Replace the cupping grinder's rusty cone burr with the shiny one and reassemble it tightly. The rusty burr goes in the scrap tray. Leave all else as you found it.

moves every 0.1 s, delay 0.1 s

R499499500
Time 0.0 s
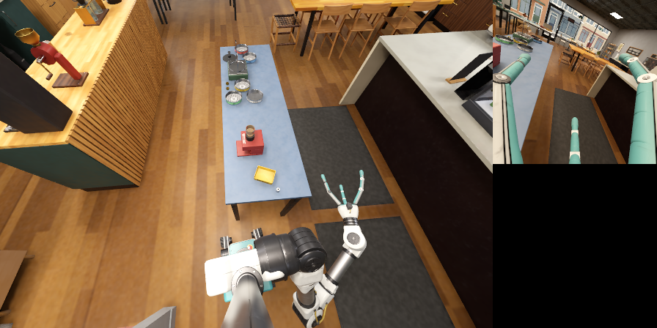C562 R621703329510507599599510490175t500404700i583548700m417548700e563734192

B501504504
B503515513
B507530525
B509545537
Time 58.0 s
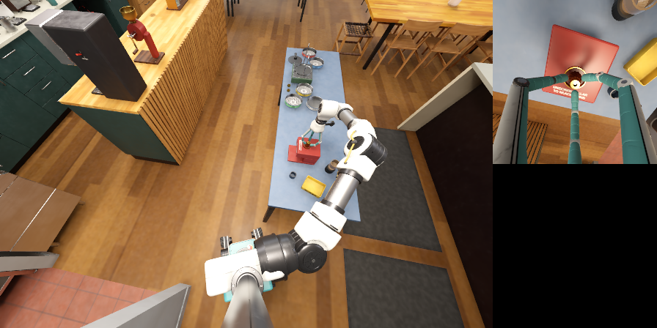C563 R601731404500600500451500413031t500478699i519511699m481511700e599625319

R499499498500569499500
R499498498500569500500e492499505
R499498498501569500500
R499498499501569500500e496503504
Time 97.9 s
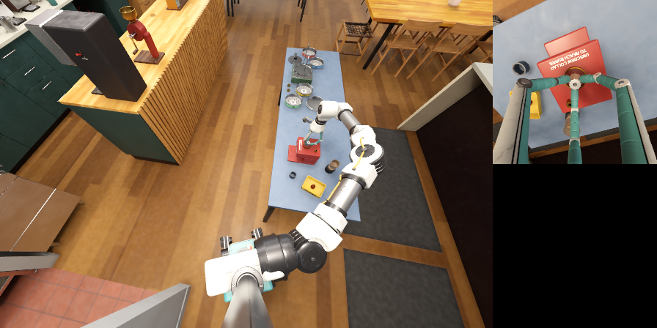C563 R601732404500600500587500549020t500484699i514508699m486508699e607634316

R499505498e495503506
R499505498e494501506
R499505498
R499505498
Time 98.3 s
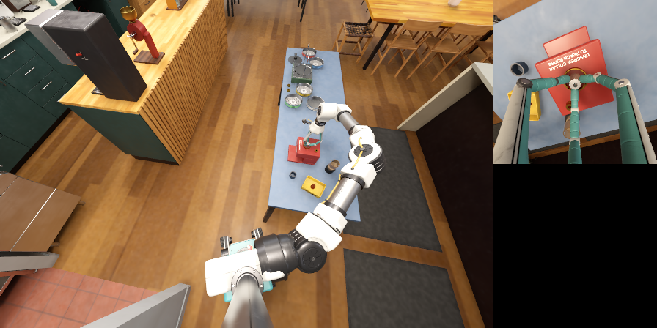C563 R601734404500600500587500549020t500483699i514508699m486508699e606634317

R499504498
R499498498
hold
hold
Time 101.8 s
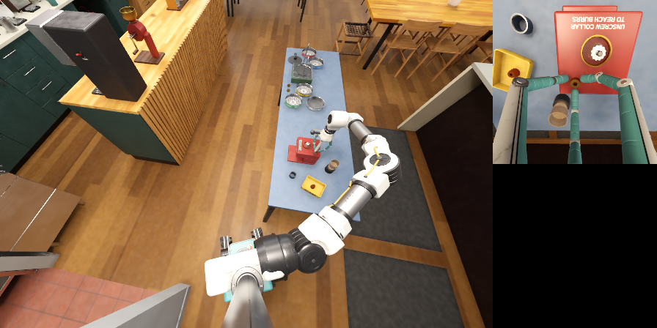C563 R614738393500600500564500577024t500480698i516509698m485509698e616635307

Rt500503501i498499501m502499501
Rt500504500i498499501m502499501
Rt500506500
Rt500505500i496497500m504498500
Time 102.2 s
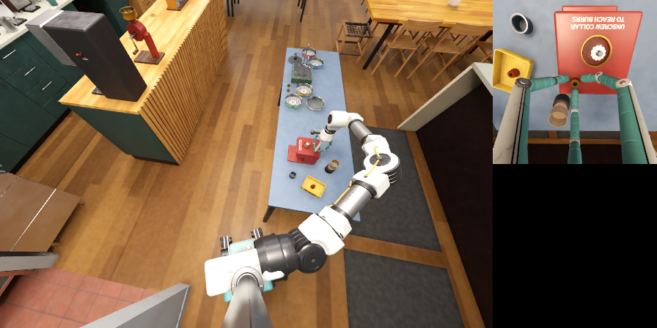C563 R614738393500600500564500577023t500482700i516509700m485509699e616635307

Rt500502499i497498499m502499499
Rt500506498i491495497m508495497
Rt500508497i489494496m511494496
hold
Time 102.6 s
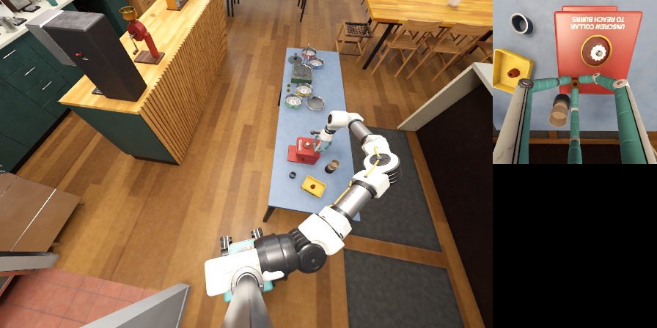C563 R614738393500600500564500577015t500486699i512507699m488507699e616635307

R498493499500498500500
R498483499500496500500
R495472502501493500500
R489464507501490500500
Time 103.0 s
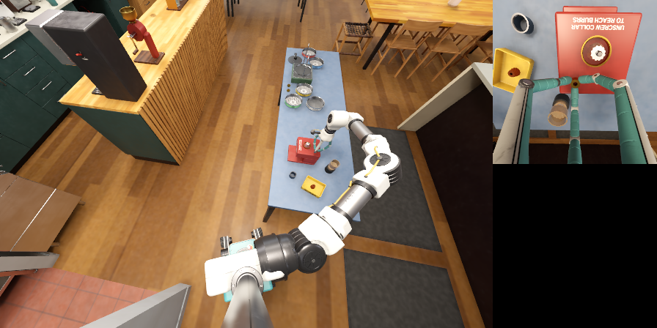C563 R613736393500600500563500578014t500487699i512507699m489506699e616634307

R480463515500487499500
R470467523500486499500
R467478526499487499500
R471491522500488500500
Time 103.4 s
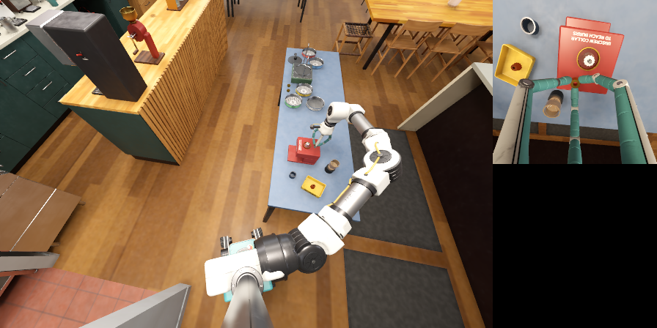C563 R608725398500600500553500585014t500487699i512507699m489506699e612630310

R480501515500490500500
R490508507500492500500
R495508502
hold
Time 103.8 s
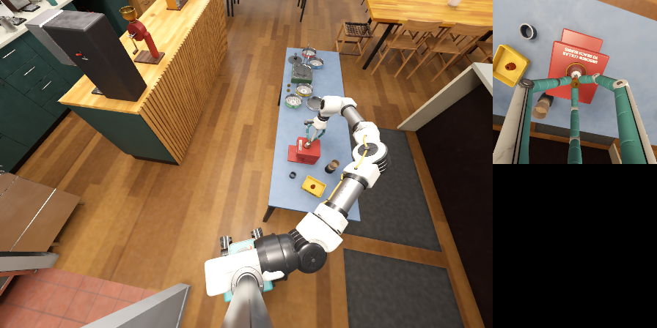C563 R601724404501600500542500591014t500487699i512507699m489506699e606630316

R499501498501499500500
R499499498
hold
hold
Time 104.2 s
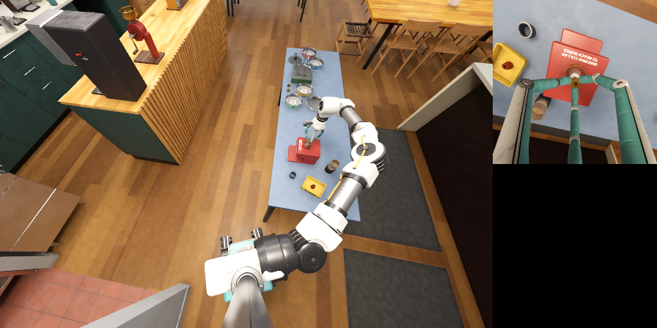C563 R601726404501600500540500592014t500487699i512507699m489506699e606631316

R499500498i490493496m509496497
R499502498
R500504498
R500505498
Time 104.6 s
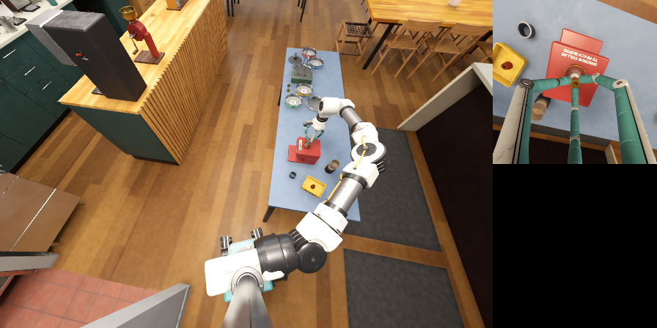C563 R601726404501600500540499592014t500487699i512506699m489507698e606631316

R499505498
R499505498
R499504498
R499504498
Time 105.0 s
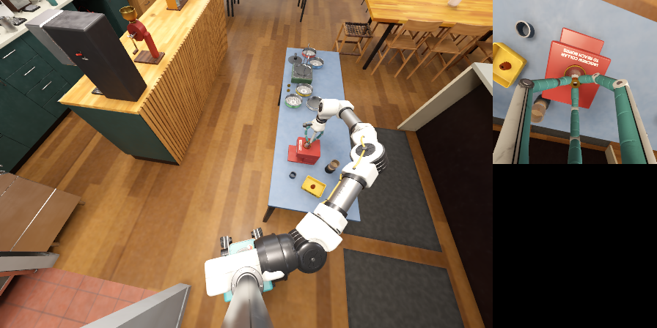C563 R601729404501600500540500592014t500487699i512506699m489507698e606632316

R499505498
R499505498
R499504498
R499498498
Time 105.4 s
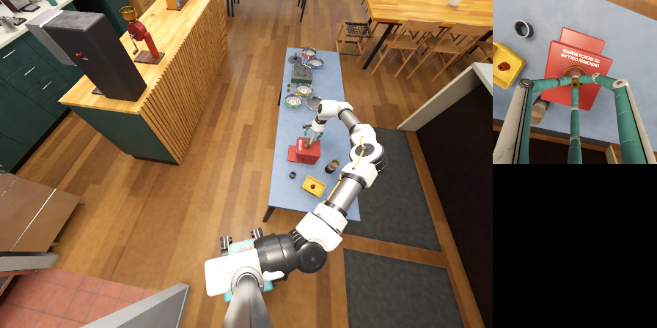C563 R601731404501600500540499592014t500487699i512506699m489507698e606633317

hold
hold
hold
hold
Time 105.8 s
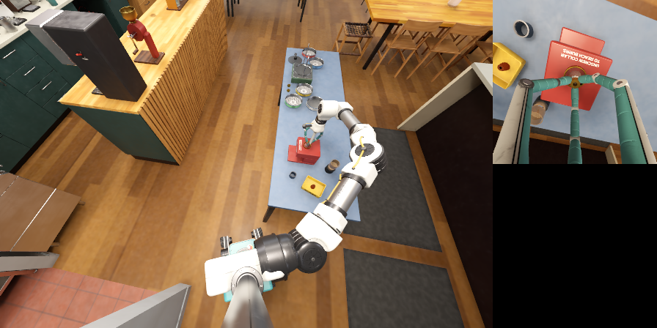C563 R601730404501600500540499592014t500487698i512506699m489507699e606633317

Ri489495496m509495497
hold
R499499499500506500500
R499499499500514500500
R499499498500531500500
R499499498500549500500
R498499498500562500500
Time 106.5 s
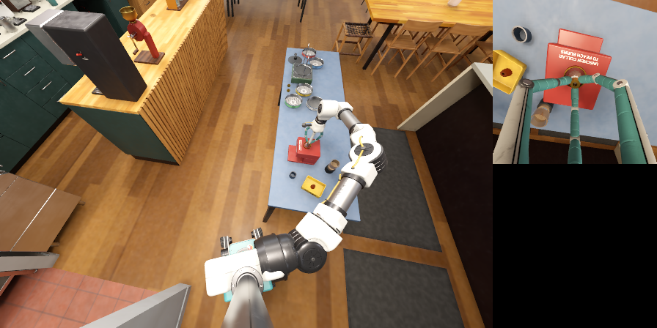C563 R601731404500600500552500586014t500487699i512507699m489507699e606632317

R498499498500569500500
R498499499501571500500
R499499499501572500500
R499499499501572500500
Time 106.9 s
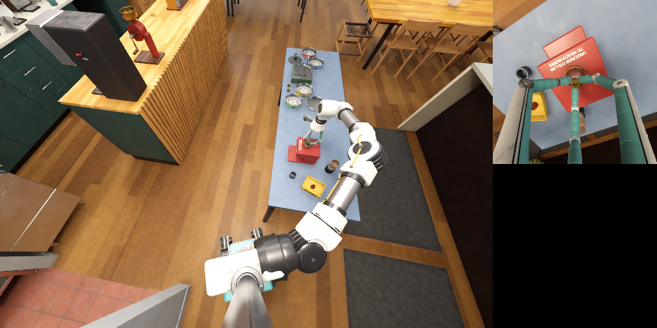C563 R601731404500600500596500529014t500487698i512507699m489507699e604630318

R499499499500572500500
R499499499500572499500
R499499499500572499500
R499499499500572499500
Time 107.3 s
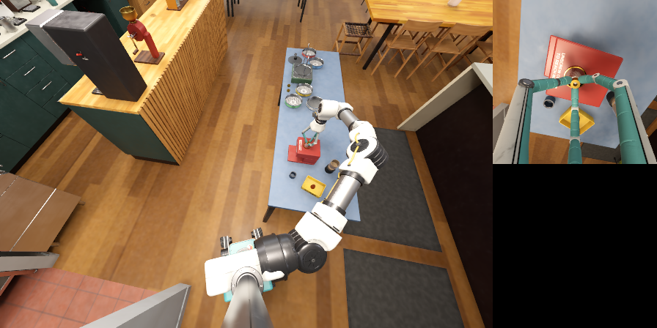C563 R601731404500600500587500451014t500487698i512507699m489507699e602627318

R499499499500571500500e494500504
R499499498501571500500t500505499m509494497
R499499498501572500500
R499499498500572499500
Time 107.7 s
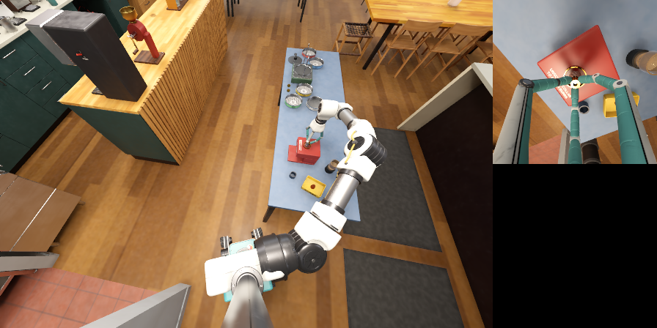C563 R601731404500600500525500403014t500487699i512507699m489507699e599625319

R499500499500572499500
R500500499500572500500
R500499498500572500500
R500499498500572500500e494502504
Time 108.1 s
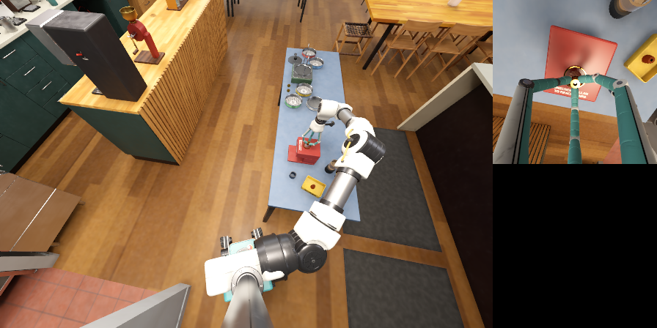C563 R601731405500600500447500415014t500487699i512506699m489506699e596622320

R500499498500571499500
R500500498500572499500e499506503
R500499498500572499500e500506503
R499500498500572500500e502507501
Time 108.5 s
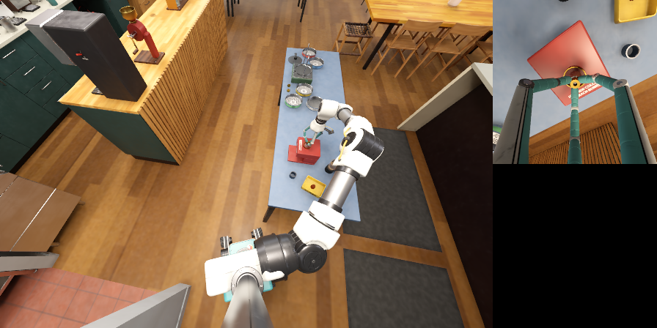C563 R601731404500600500402500480014t500487699i512506699m489506699e593620321

R500499498500572500500e502507501
R499500497500572500500e501506502
R499499497500571500500e502506502
R499499497500561500500
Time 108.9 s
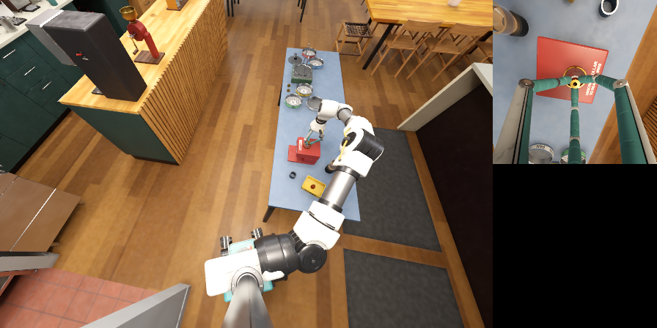C563 R601731404500600500418500558014t500487699i512506699m489506699e594621321

R499499498500547500500
R499499498500530500500
hold
hold
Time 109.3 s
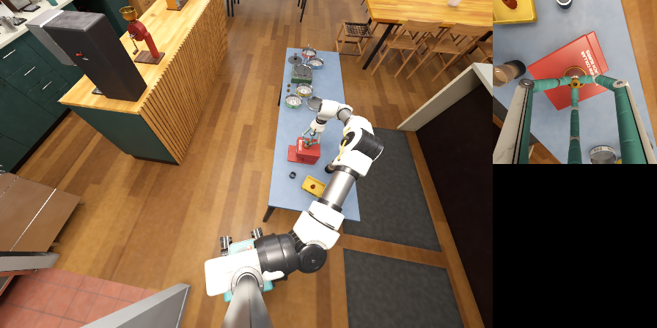C563 R601731404500600500465500594014t500487699i512506699m489506699e593620321

hold
hold
R499499498500499499500i491495497m508495497
R499499498500498499500t500502499i496498499m504498499
R499499498500495500500t500499500i501500500m499500500
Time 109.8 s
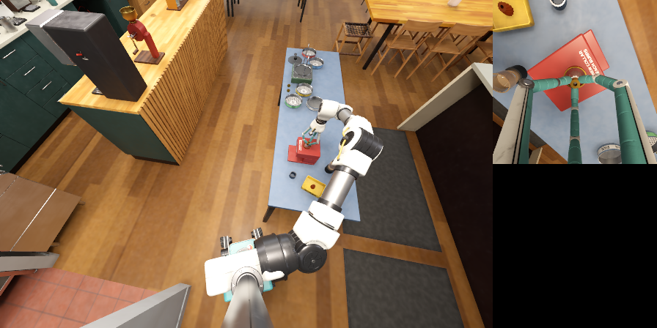C563 R601731404500600500469500595014t500487699i512506699m489506699e592620321

R499500498500492500500e506510500
R499500498500483500500t500498500i501501500m499501500
R499499498500472500500t500497500i502501500m499501500
R498498499500456500500t500496500i503502500m497502500
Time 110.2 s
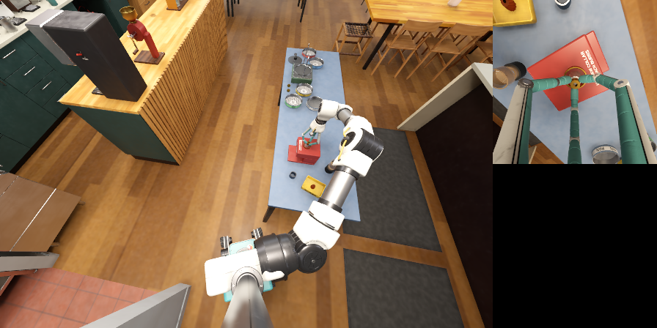C563 R601731404500600500461500592017t500486699i514507699m487507699e593621321

R499497499500442500500t500495500i505503500m494504500
R499498499500433500500t500496500i503502500m495503500
R499498499500429501500t500497500
R499498498500428501500
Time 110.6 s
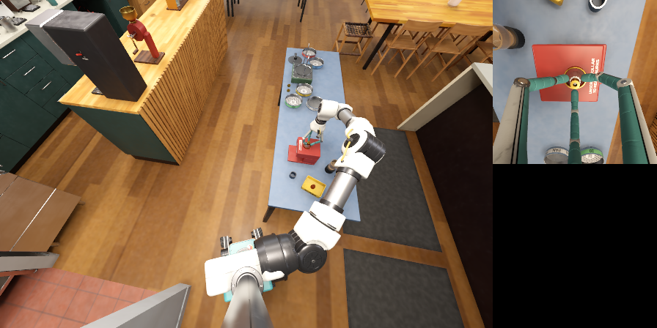C563 R601731404500600500417500556029t500480699i518510699m481510699e596622320

R499498498500427500500i501501500
R499498498500427500500
R499498498500427500500
R499498498500427500500
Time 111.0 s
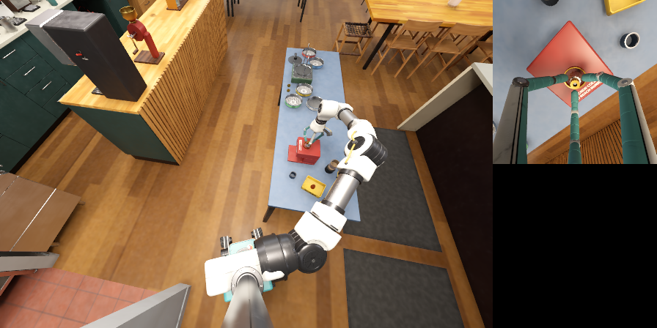C563 R601731404500600500402500478031t500478699i519511699m481511699e600625319

R499498498500427500500
R499498498500427500500
R498498498500428500500e508516500
R498499498500428500500
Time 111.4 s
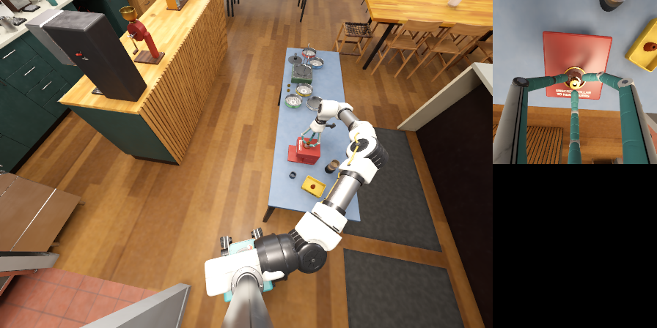C563 R601731404500600500450500413031t500478699i519511699m481511699e602628318

R499499499500428500500
R499498499500427500500
R499498498500427500500
R499498498500427500500
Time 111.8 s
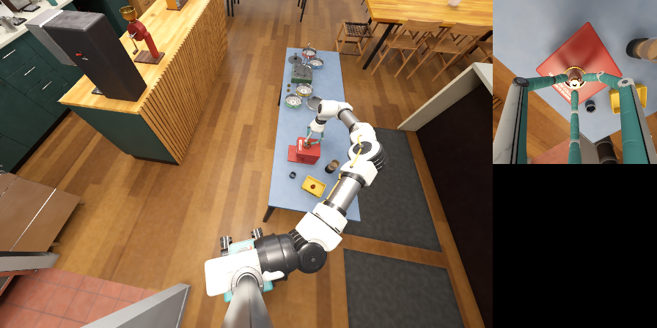C563 R601731404500600500529500404031t500478699i519511699m481511699e604631317

R499498498500427500500
R499498498500427500500
R499498498499427501500
R500499498499428500500
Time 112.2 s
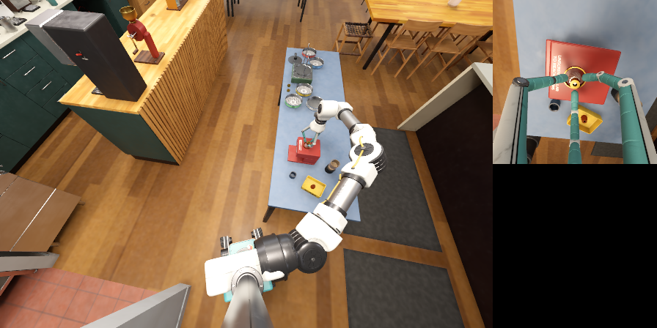C563 R601731404500600500590500456031t500478699i519511699m481511699e606633317

R499499499500428500500
R498498499500427500500e498504503
R499498498500429500500
R499498498500442500500
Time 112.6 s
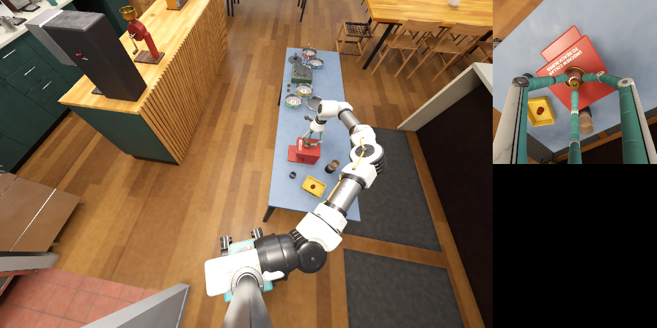C563 R601731404500600500593500536031t500478699i519511699m481511699e607634316

R499498498500457500500
R499498498500475500500
hold
hold
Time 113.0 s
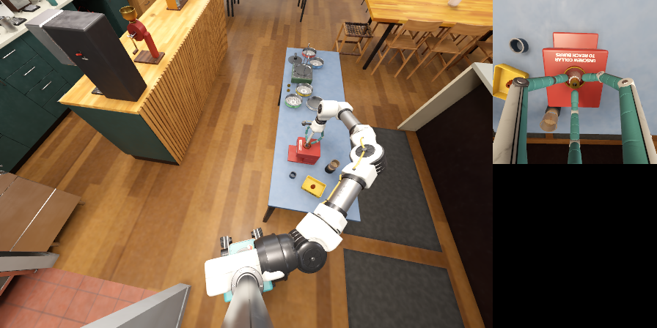C563 R601731404500600500560500580031t500478699i519511699m481511699e607634316

hold
hold
Rt500501500i498499500m502499500
R499498498500501500500t500507500i494496500m507496500
Rt500501500i498499500m502499500
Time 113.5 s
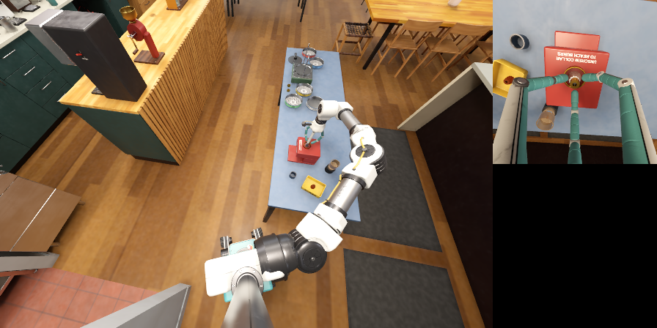C563 R601731404500600500557500582029t500479699i518511699m482510699e607634316

R499498498500502500500t500506499i492496498m508496498
R499498498500504500500t500503500i498499500m503499500
R499498498500506500500t500503501i497498501m503498501
R499498498500513500500t500498501i501500501m499500501
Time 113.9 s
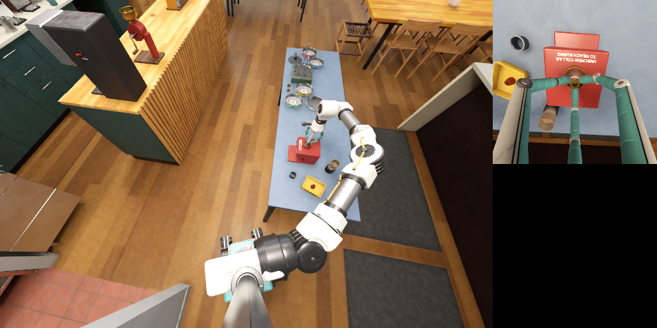C563 R601731404500600500560500580017t500485699i513508699m488507699e607634316

R499499498500523500500t500503498i495497498m506496497
R499499498500541500500t500508496i489494495m511493495
R499499498500556500500t500512496i485492494m515491494
R499498498500567500500t500510497i484493494m514491494
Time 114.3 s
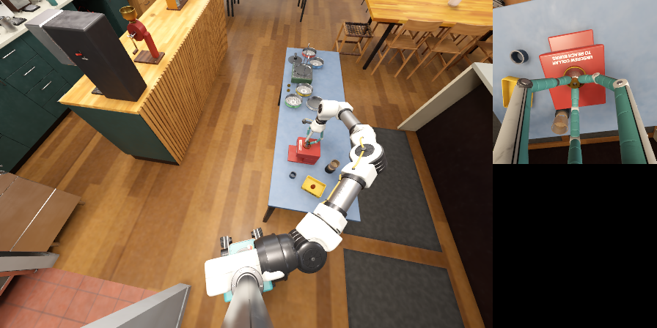C563 R601731404500600500581500559014t500486698i512506698m489507698e606633316

R499498498500572499500
R499498498500573499500i484494494m514490494
R499498498500574499500
R499498498501573499500
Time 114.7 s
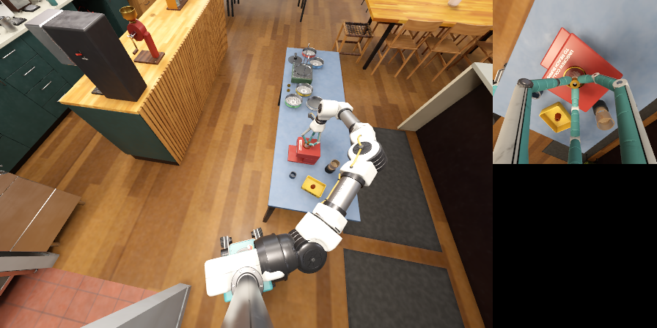C563 R601731404500600500599500483013t500487698i512505698m490507698e604631317

R499498498501574499500
R499498498501573500500
R499498498500574500500
R499498498500573500500i484495494
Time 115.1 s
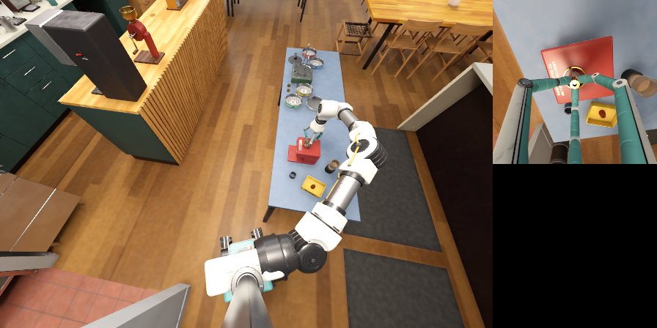C563 R601731404500600500554500416013t500487698i512505698m489507698e602628318

R499498498500574499500
R499498498500573499500
R499498498500574499500
R499498498501573500500
